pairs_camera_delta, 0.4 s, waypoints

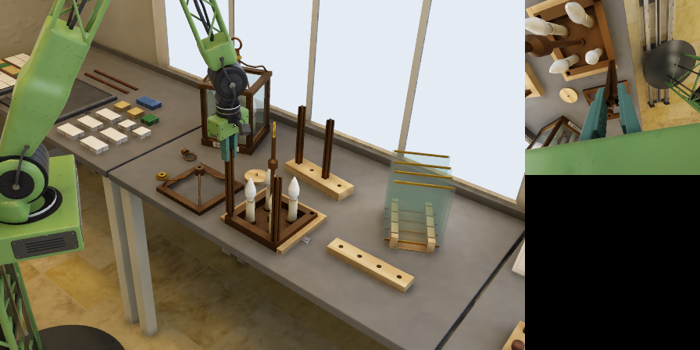R -91 -43 1546, -1 84 55, -65 41 -64, 18. Base. Camera 1029, 2 -84 -54

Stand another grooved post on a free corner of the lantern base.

position x=+0 y=+7 z=+5 rotation rx=+0.1 ry=+0.0 rz=+0.0 grip=-6 | base forward=+0 left=+0 turn_left=+0.0
